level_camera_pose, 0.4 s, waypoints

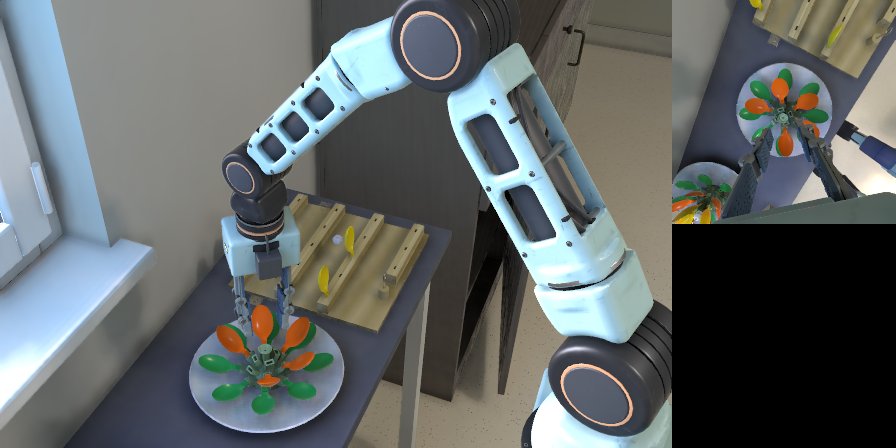R -109 829 818, -3 100 4, 95 2 31, 41. Base. Camera 968, 0 62 78, 100 0 0
R473707455497600504595502531041 B500500500

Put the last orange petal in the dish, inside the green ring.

R469706491490599506573503568041
